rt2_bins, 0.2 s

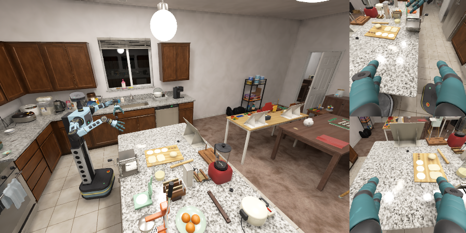R 610 -321 357, 80 14 -58, 17 -98 0, 112, tips 19 -66 131, 19 66 131, -19 66 131, -19 -66 131. L 471 129 357, 28 -77 -58, -94 -34 0, 112, tips 19 66 131, 19 -66 131, -19 -66 131, -19 66 131. Base. Camera 1000 -1888 1127, 12 91 -40, 99 -14 -2

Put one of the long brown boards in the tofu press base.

0 128 128 128 128 128 128 0 128 128 128 128 128 128 128 128 128 128 128 128 128 128 128 128 128 128 0 128 128 128 128 128 128 128 128 128 128 128 128 128 85 139
